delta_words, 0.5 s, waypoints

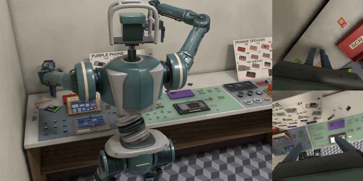R 102 576 1671, 0 100 0, 96 0 27, 110. L -532 938 1655, 0 100 -1, 71 -1 -71, 21. Base. Camera 953, 0 48 88, 100 -1 0

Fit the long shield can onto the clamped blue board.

R right 0 L down 5 tipaway 0 B500500500
